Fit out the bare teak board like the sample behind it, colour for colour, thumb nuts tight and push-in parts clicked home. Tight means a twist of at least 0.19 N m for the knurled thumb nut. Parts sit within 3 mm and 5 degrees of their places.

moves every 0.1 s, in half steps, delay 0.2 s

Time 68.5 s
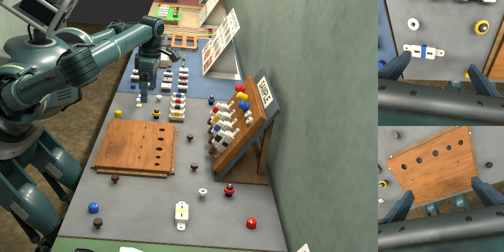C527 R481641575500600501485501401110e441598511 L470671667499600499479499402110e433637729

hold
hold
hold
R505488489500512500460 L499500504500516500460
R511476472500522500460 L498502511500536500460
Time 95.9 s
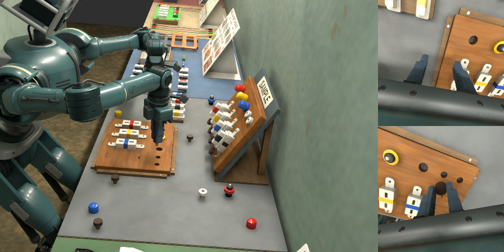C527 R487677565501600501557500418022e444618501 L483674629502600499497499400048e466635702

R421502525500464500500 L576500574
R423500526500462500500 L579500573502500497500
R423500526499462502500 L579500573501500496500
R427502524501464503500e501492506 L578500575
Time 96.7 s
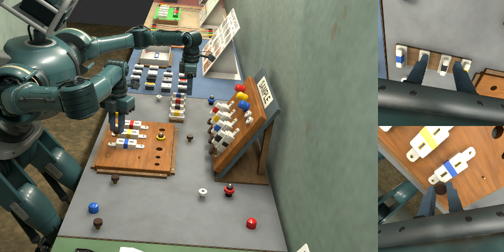C527 R453677575501600501592500462022e442615500 L518674663504600499497499400048e459636710

R498520499 L576534569501502496500e517504478
R500512500 L564536559
L545526541
L526514519
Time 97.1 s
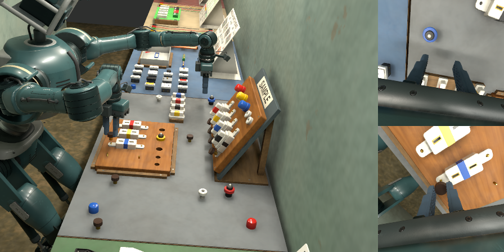C527 R450682576500600501595501469022e444617501 L535679679505600499497500400048e463636707

L511504505
hold
hold
hold
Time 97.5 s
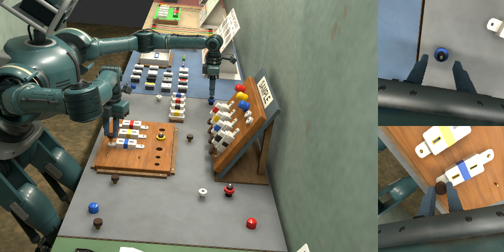C527 R450682577500600501595501469022e444618501 L541683685506600500496500400048e465637703

R501506498503500499500 L503514499500498500500
R501510498 L504528498
R500512500 L502534497
R499512502501508498500 L501532498
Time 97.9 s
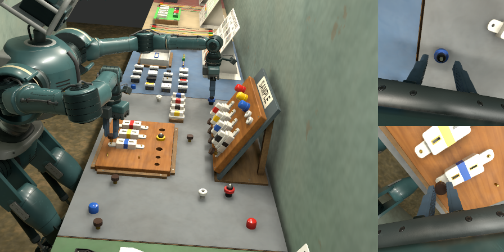C527 R450683576500600502595501469022e444618501 L541685685506600500497500400048e465638703

R500508500500548500500 L500524500
R500504500502594501500e498488503 L500514500500500500460
R500504500500614500500 L500508500500500500460
R500504500502618501500e497482505 L501502498500500500460
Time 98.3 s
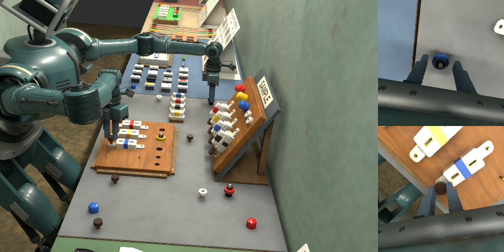C527 R450685577501600502584500446022e444619501 L542691685506600500497500400047e465641703

R500504500502620501500 L500500500500500500467
R500504500502618501500
R500504500502618501500e497482508
R500504500502620501500
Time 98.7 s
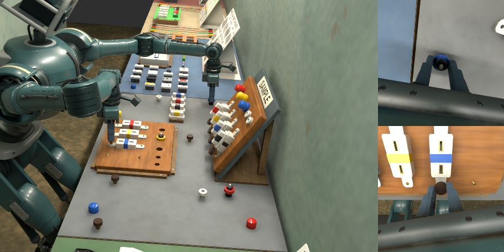C527 R450685577501600501511501401022e444615502 L542692685506600500497500400030e465641703

R499504502502620501500
R499504502502618501500e496480507
R499504502502618501500
R500504500502620501500
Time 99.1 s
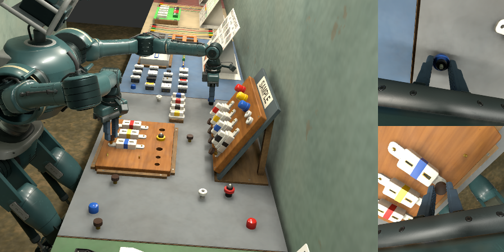C527 R450685577501600500429500429022e443611504 L542692685506600500497500400029e465641703

R500504500502620501500e494480506
R501504503502618501500
R501504503502618501500
R499504502502620501500e491474511
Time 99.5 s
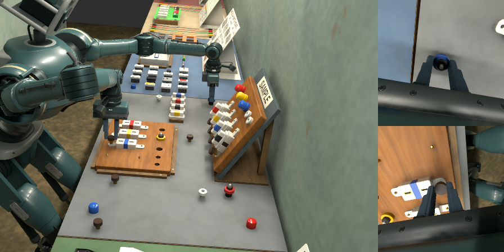C527 R450685577500600500401500511022e442606505 L541692685506600500497500400029e465641703

R500504500502620501500
R500504500502618501500
R500504500502618501500e490474512
R499504502502618501500
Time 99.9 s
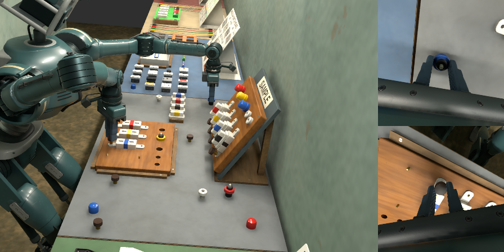C527 R450685576499600501447499585022e440600507 L541692685506600500497500400029e465641703

R499504502502620501500
R499504502502620501500e487468520
R499504502502618501500
R499504502502618501500
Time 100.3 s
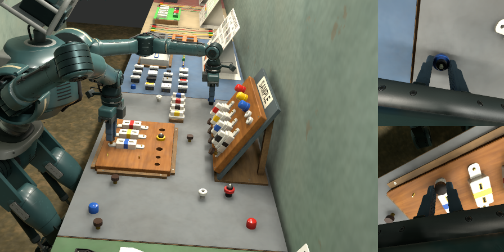C527 R450685576499600501533499594022e437594510 L542692685506600500497500400029e465641703

R499504502502620501500
R499504502502612501500e480462535
R499504502500570500500
R499504502500524500500
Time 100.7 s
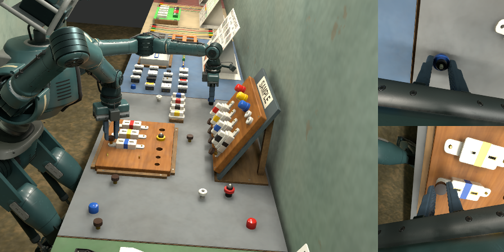C527 R450685576500600502594499534022e434587515 L542692685506600500497500400029e465641703

hold
hold
R499502502500450500511
R500502500498400499500
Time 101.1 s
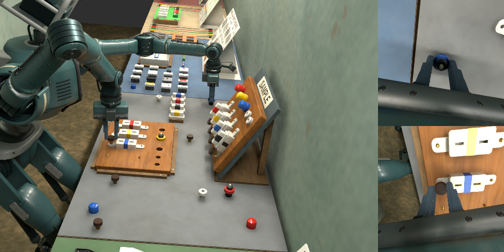C527 R450685576500600502599499514022e432583519 L542692685506600500497500400029e465641703

R500502500498384499500
R502500501498384499500
R502498501498384499500
R500498500500384500500
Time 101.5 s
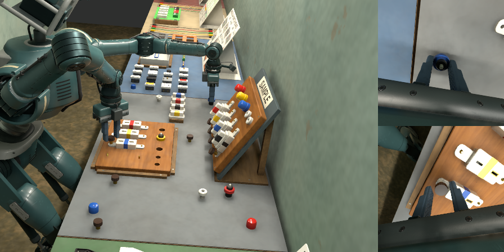C527 R450685577500600501566499575033e435589514 L542692685506600500497500400029e465641703

R500500500500382500500e512530482
R500502500500382500500
R500500500500382500500
R500500500500384500500e508526488
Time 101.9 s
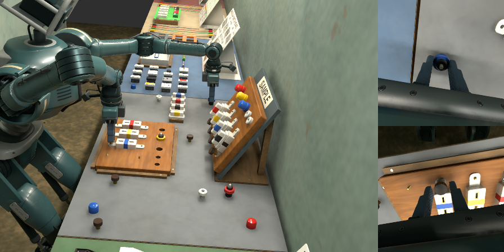C527 R450685577500600501483499598033e438596509 L542692685506600500497500400029e465641703

R500500500500384500500
R500500500500382500500
R500500500500382500500e508522491
R500500500500382500500
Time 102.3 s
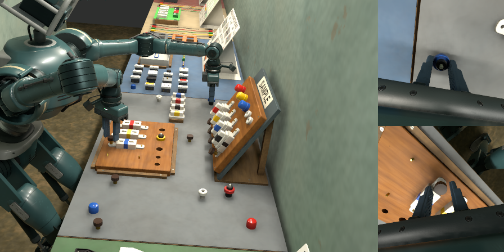C527 R450685577500600501412499548033e441603506 L542692685506600500497500400029e465641703

R500500500500382500500
R500502500500384500500e506520494
R500502500500384500500
R500500500500382500500
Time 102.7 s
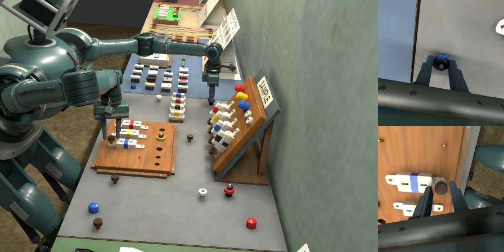C527 R450685577500600501408500461033e442608504 L542692685506600500497500400029e465641703

R500500500500382500500e503518495
R500500500498382499500
R500500500498382499500
R500500500500382500500e504516498
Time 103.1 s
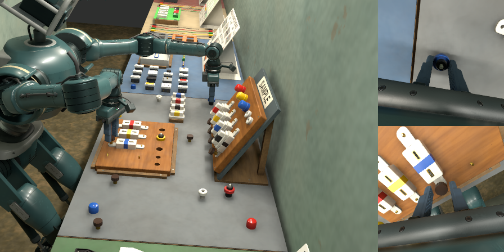C527 R450685577500600501472501404033e443613503 L542692685506600500497500400029e465641703

R500500500500382500500
R500500500500400500483
R500500500500482500500
R500500500500570500500e498484503
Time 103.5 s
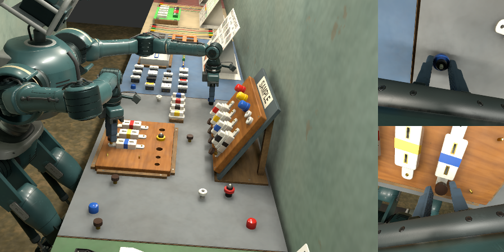C527 R450685577500600501557501418033e444616502 L542692685506600500497500400029e465641703

R500500500500610500500
R500500500500618500500
R500500500500618500500e496480507
R500500500500618500493
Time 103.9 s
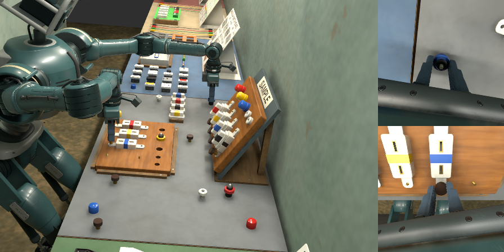C527 R450685577500600501511501401022e444615502 L542692685506600500497500400029e465641703

R499500502500618500504e496478507
R499500502500618500500
R499500502502616501500e494478506
R499500502503618499500
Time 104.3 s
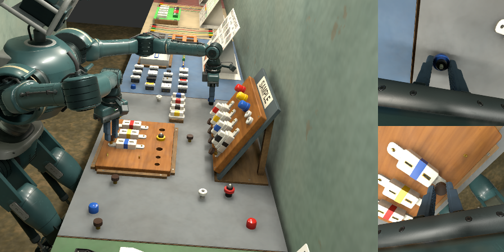C527 R450685576500600500429500430022e443611503 L542692685506600500497500400029e465641703

R499500502500618500500
R501500503500618500500e493476510
R501500503501618498500
R501500503501618498500
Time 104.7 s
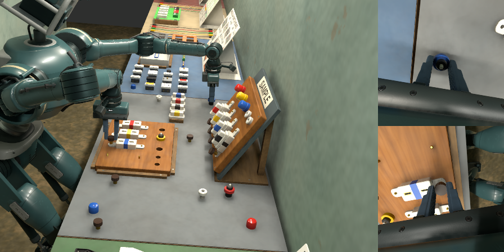C527 R450685576500600500401500512022e442607505 L542692685506600500497500400029e465641703

R501500503501616498500e491472513
R501500503501616498500
R501500503500618500500
R502500501500618500500e490468519
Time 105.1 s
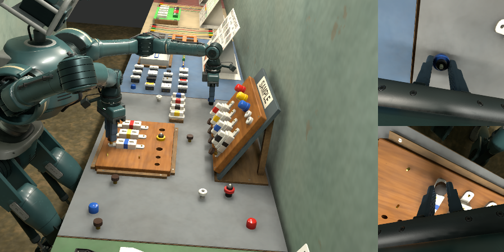C527 R450685576500600501447499585022e440601507 L542692685506600500497500400029e465641703

R502500501500618500500
R502500501500618500500
R502500501500616500500e485464526
R502500501500616500500
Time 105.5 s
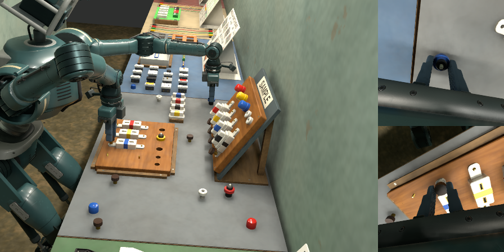C527 R450685576500600501534499594022e438594510 L541692685506600500497500400029e465641703

R502500501498618499500
R502500501498610499500
R500500500500568500500
R500500500501524498500
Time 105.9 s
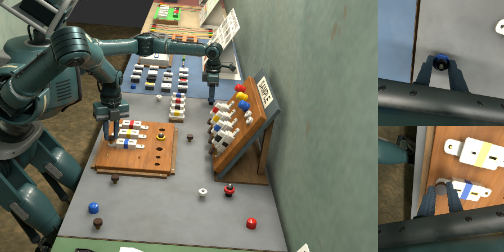C527 R450685576500600500594500534022e434587516 L542692685506600500497500400029e465641703

hold
R500500500500500500500
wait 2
R500500500500450500511
R500500500500400500500
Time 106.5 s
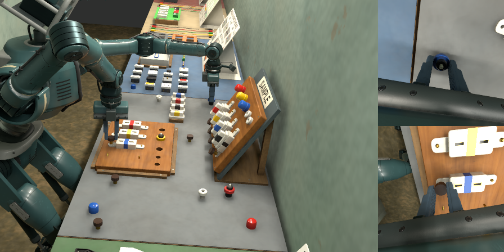C527 R450685576500600501599500514022e433584518 L542692685506600500497500400029e465641703

R500500500500382500500
R500500500500382500500
R500502500500384500500e513530480
R500502500500382500500
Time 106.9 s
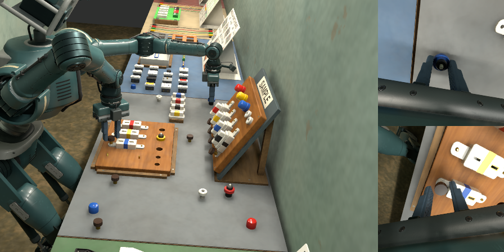C527 R450685577500600501574500567033e436590514 L542692685506600500497500400029e465641703

R500500500498382499500
R500500500501384498500
R500500500500384500500e510526485
R500500500500382500500
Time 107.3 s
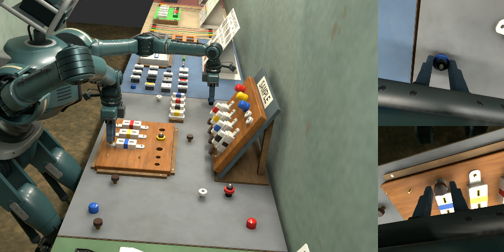C527 R450685577500600501493499600033e439597509 L542692685506600500497500400029e465641703

R500500500500382500500
R500500500500384500500e505522492
R500500500500382500500
R500500500498382499500
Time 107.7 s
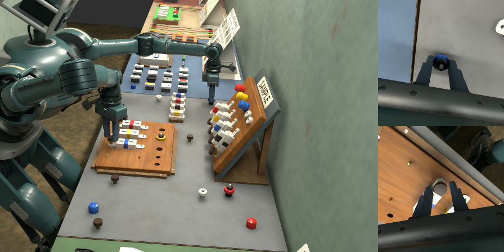C527 R450685577500600501418499557033e441604506 L542692685506600500497500400029e465641703

R500500500498382499500e507520493
R500500500500384500500
R500500500499382502500e506520494
R500502500499382502500
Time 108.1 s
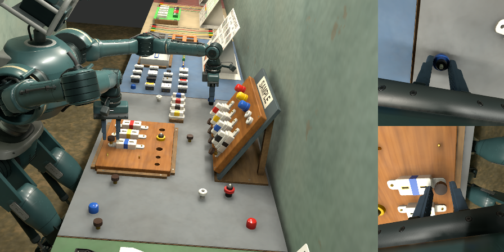C527 R450685577500600501404501472033e442608504 L542692685506600500497500400029e465641703

R500500500500382500500e504516498
R500500500500382500500
R500500500500384500500
R500500500500384500500e504518498
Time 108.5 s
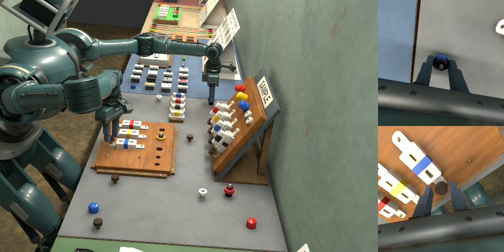C527 R450685577500600501462501407033e444613503 L542692685506600500497500400029e465641703

R500500500500382500500
R500500500500398500482
R500502500500482500500e501500503
R500500500500570500500
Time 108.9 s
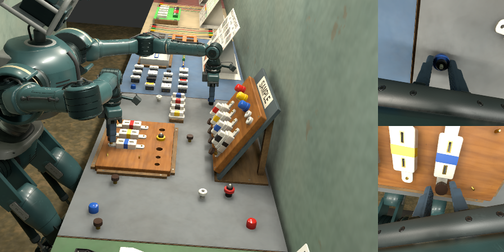C527 R450685577500600501549501413033e444617502 L542692685506600500497500400029e465641703

R500500500500610500500
R500500500500618500500e497480505
R499500502500618500500
R499500502500618500504
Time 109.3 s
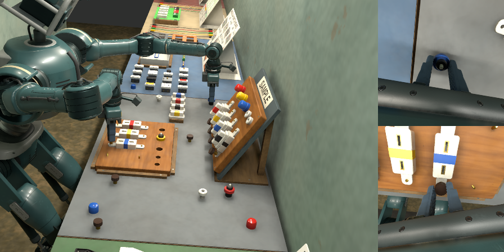C527 R450685577500600501522501402022e444616502 L542692685506600500497500400029e465641703

R499500502500618500500e496478507
R499500502500618500500
R499500502502618501500
R501500503503618499500e493478507
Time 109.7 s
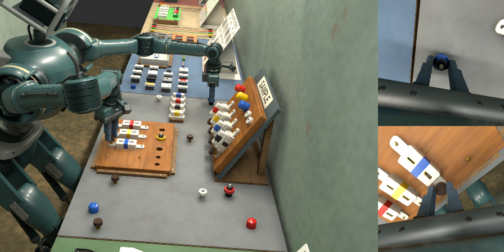C527 R450685576500600501437500422022e443611503 L542692685506600500497500400029e465641703

R501500503501618498500
R501500503500618500500
R501500503501618498500e493474510
R501500503501616498500
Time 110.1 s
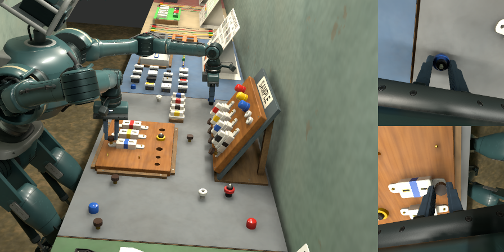C527 R450685576500600501400500501022e442607505 L542692685506600500497500400029e465641703

R501500503501616498500e491472513
R501500503501618498500
R501500503501618498500
R501500503500618500500e490468519
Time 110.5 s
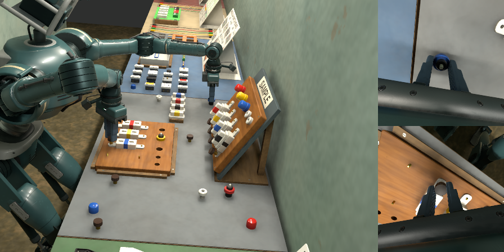C527 R450685576500600501438499578022e440602507 L542692685506600500497500400029e465641703

R501500503500618500500
R501500503500618500500
R502500501500618500500
R502500501500616500500e484462528
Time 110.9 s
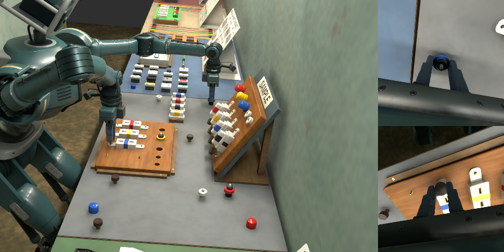C527 R450685576500600501523499597022e438595510 L541692685506600500497500400029e465641703

R502500501500616500500
R502500501500610500500
R502500501500568500500
R500500500500524500500
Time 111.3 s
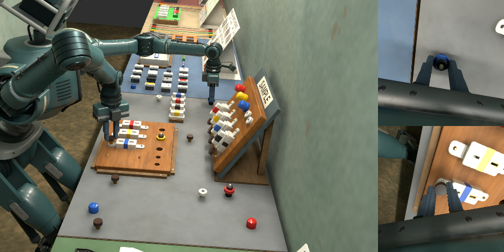C527 R450685576500600501590500543022e435588515 L541692685506600500497500400029e465641703

hold
hold
R500500500500450500511
R500500500501400498500
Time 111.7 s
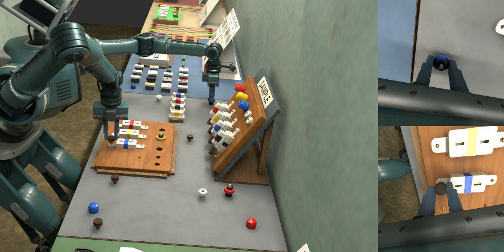C527 R450685576500600501599500514022e433585518 L542692685506600500497500400029e465641703

R500500500501384498500
R500500500498382499500
R500500500497382501500
R500500500500382500500e513528484
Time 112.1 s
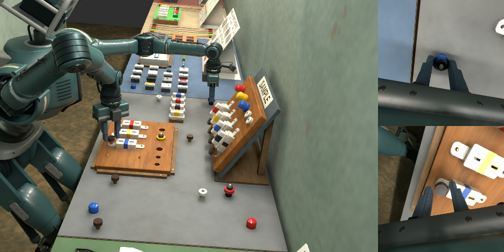C527 R450685576500600501574499567033e436591513 L542692685506600500497500400029e465641703

R500500500500382500500
R500500500500384500500
R502502501500384500500
R500502500500382500500e508524491
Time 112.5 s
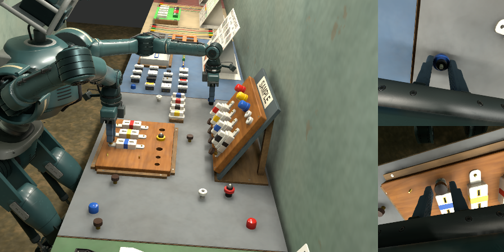C527 R450685577500600501493499600033e439597509 L542692685506600500497500400029e465641703

R500500500498382499500
R500498500498384499500
R500500500499384502500
R500502500499382502500e505522492
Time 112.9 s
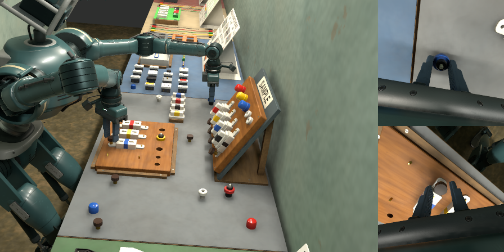C527 R450685577500600501418500557033e441603506 L542692685506600500497500400029e465641703

R500500500500382500500
R498500499500384500500
R500500500500384500500e505518496
R500500500500382500500
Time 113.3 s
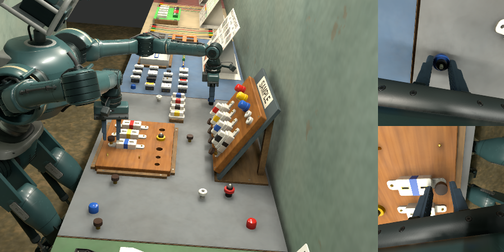C527 R450685577500600501404500472033e443609504 L542692685506600500497500400029e465641703

R499500502500382500500
R500500500499382502500e506516499
R500500500499382502500
R500500500500382500500
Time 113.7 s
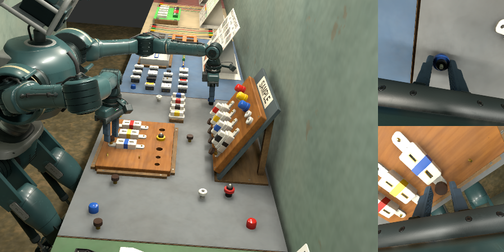C527 R450685577500600501462501408033e444614502 L542692685506600500497500400029e465641703

R500502500500384500500e504514498
R500500500498400499482
R500500500500482500500
R500500500500570500500
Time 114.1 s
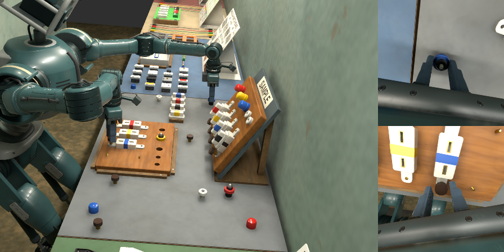C527 R450685577500600501549501413033e445617502 L542692685506600500497500400029e465641703

R499500502500610500500e497482505
R499500502500618500500
R499500502500618500500e496480502
R499500502501618498500
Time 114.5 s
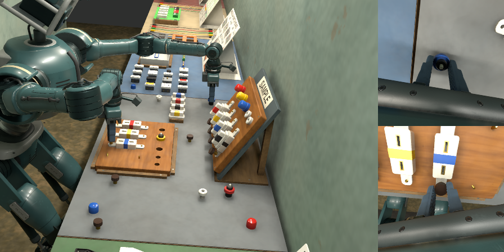C527 R450685577500600501522501402022e444616502 L542692685506600500497500400029e465641703

R499500502501616498500e495480504
R499500502503616499500
R499500502503618499500e493478507
R499500502503618499500
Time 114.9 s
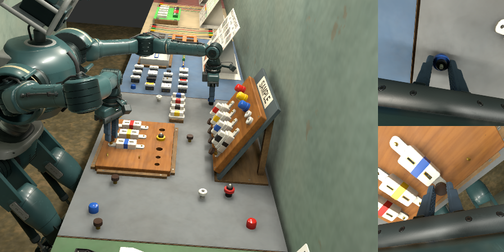C527 R450685576500600500437500422022e444612503 L542692685506600500497500400029e465641703

R501500503501618498500
R501500503501618498500e493476510
R501500503501618498500
R501500503501618498500
